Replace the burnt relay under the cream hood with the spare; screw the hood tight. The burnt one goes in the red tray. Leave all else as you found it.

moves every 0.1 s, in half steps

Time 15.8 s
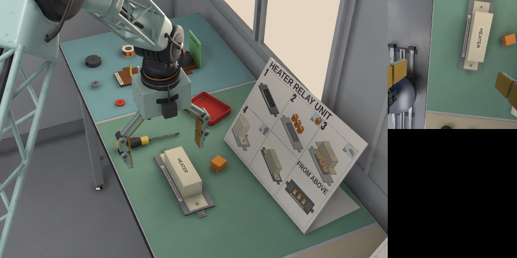C542 R479753504500600500593500538176e444589424

R500500500500500500495
R496502507499496499500
R490506515497488494481
R480516531493476487500
R467526546488464479480
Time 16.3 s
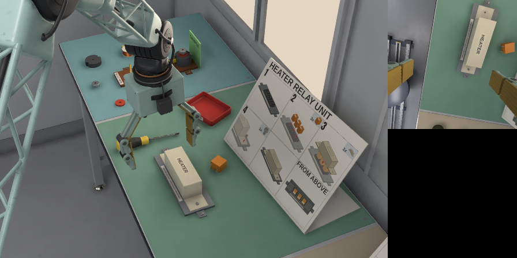C542 R476755508506600497586496550154e442591427

R458534560485454473500
R452536569485450467475
R452534569486448466500
R451536573488448464475
R451536573486448463500
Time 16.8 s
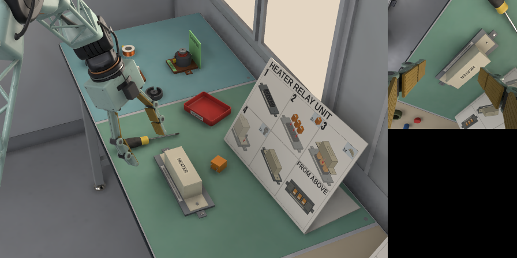C542 R463765527536593492551487585108e422604446

R451536573488448462475
R449538574489448460500
R448538576491448462473
R446538577491448462500
R449536577492448460475
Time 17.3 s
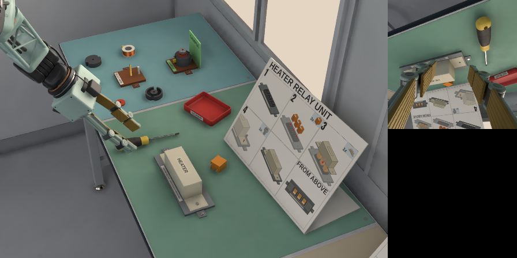C542 R450775547565576506502491600068e399622461

R448538578494448462500
R451536573495450463488
R459528559499460470500
R471520539500472480500
R486510520502482490500
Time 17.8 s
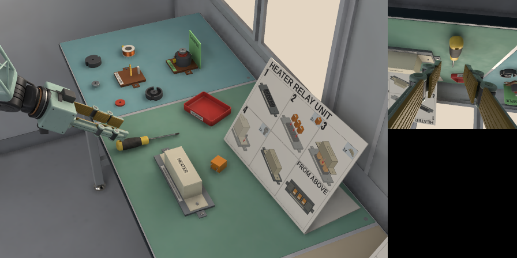C542 R439782563577558526467501594050e384639469

R494504508
hold
hold
R503500500501500499500
R506508500
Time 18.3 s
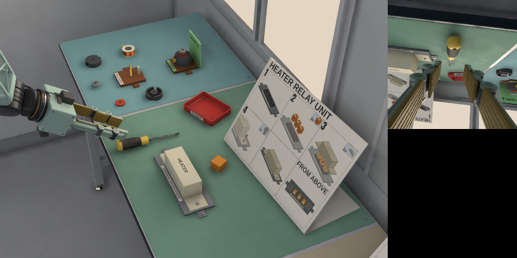C542 R439783563577557529465500594050e383639469

R508522500
R513538502
R514550500
R511550500500500500500
R504544499
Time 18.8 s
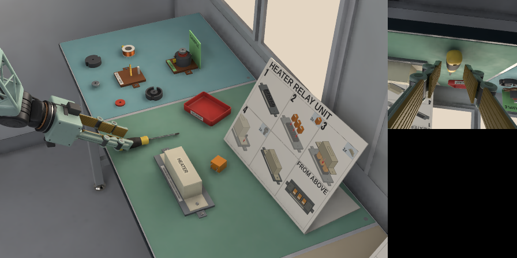C542 R442794563577557528466500594050e385647473

R500530500
R500518500
R500510500
hold
hold
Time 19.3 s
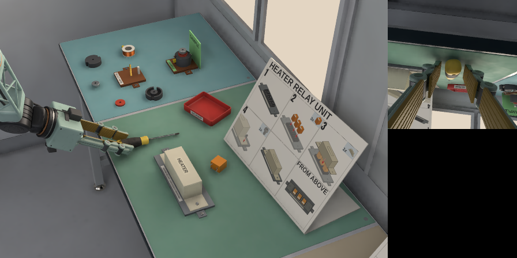C542 R442798563577557528465500594050e384651475

R500498500
R500498500500500500460
R500500500500500500460
R500500500500500500460
R500500500500500500460
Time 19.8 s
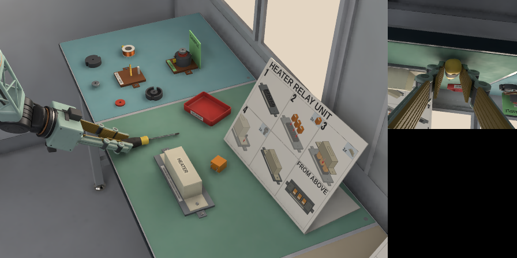C542 R442798563577557529465500594033e384651475

R500500500500500500466
hold
R500498500
R500490500
R500478500
R500462500
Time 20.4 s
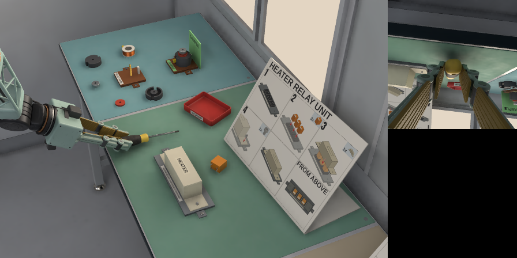C542 R442795563577557529465500594032e385649474

R500452500
R500458500
R500472500
R500488500
hold
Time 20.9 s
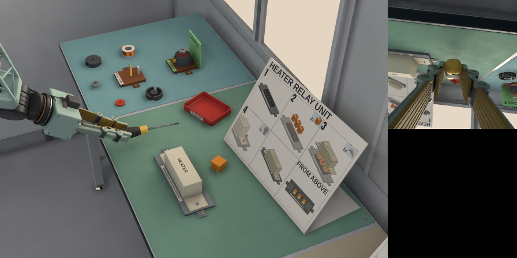C542 R442787563577558528465500594032e385642471

hold
hold
R501492499506506503500
R500484497514512509500
R502470493528522517500
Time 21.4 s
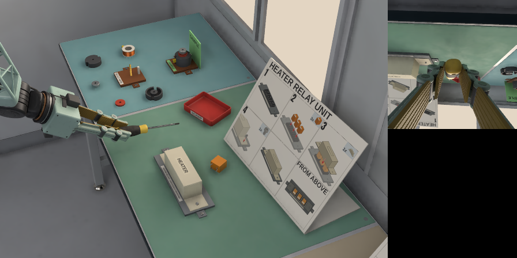C542 R442784563576558528472491595032e385640470

R502460490538530525500
R506452489541536528500
R510448487542540529500
R514446489543542528500
R520446486543542528500
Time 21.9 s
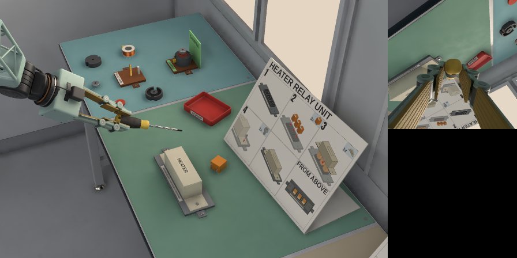C542 R444771560570566528514449585032e390625462

R527446485542542526500
R531444484541542528500
R534444478539544526500
R541446474539546526500
R544446471538546525500
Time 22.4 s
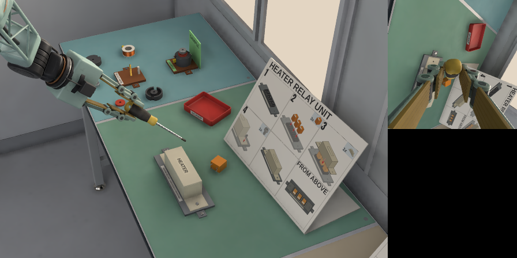C542 R454756554564572528558432545032e400609452

R549450467538546525500
R550452463538548525500
R556456457535550525500
R557458453534550523500
R559464446534550523500
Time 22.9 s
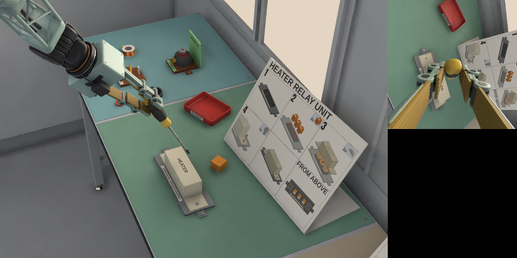C542 R469743542559577526581442487032e411595439

R560468442532552522500
R559472437531552523500
R559478435529554522500
R559482429529554522500
R556488423528556520500
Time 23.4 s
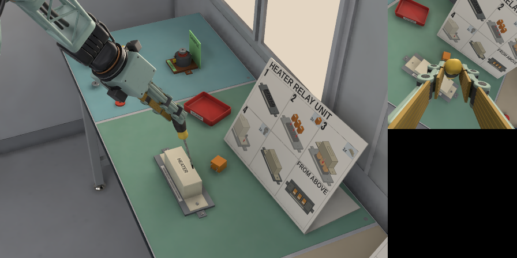C542 R485737524554581523570473434032e422585425

R554492420527556522500
R551504417525556520500
R545518420524554519500
R529544444515538513500
R515564469506520506500
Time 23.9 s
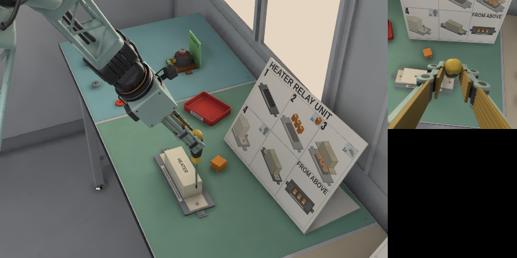C542 R496743505548585519537500407032e431579416

R507564490
R500546497499504499500
R499526499
R499514499
R499504499
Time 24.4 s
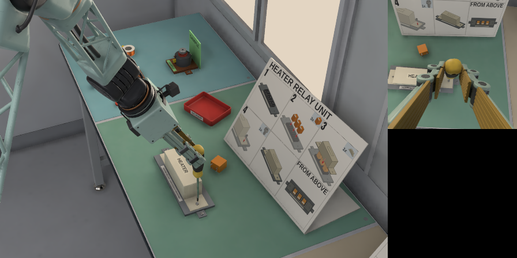C542 R497753504549585517534499406032e434585423

hold
hold
hold
R500500500
R499502499
R499504499
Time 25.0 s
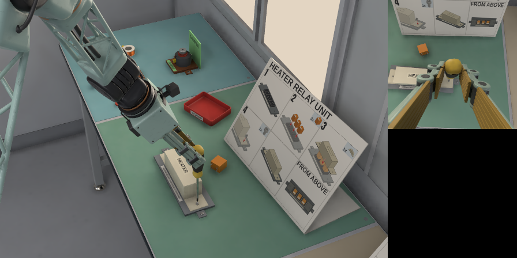C542 R497753504549585517534499406032e434585423

R499506499
R500508500
R501508501
R503508503
R503508500
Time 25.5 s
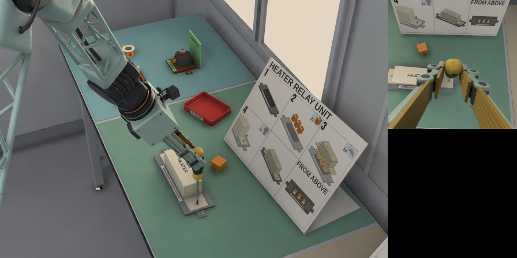C542 R497755504549585517534499406032e434586425

R503506500
hold
hold
R500506500
hold
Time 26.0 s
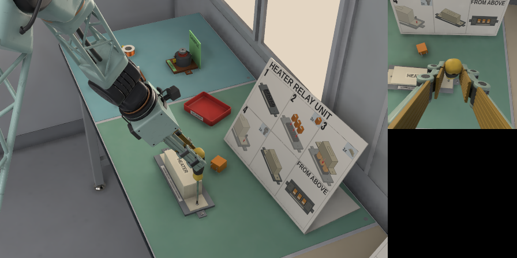C542 R497755504550585517534499406032e434587425

hold
R500504500497498506500
R501504501497498508500
R504504499494498514500
R504504499493496518500
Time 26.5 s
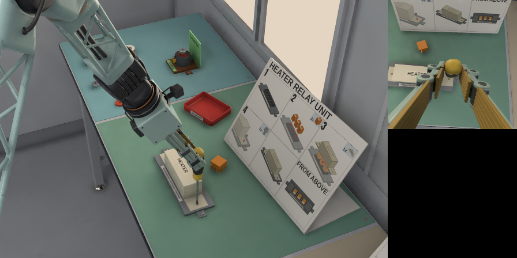C542 R497755504544588515535499406032e436586424

R506504500493496521500
R504504499493496521500
R504504499491496520500
R504504499491494522500
R507504499490494524500
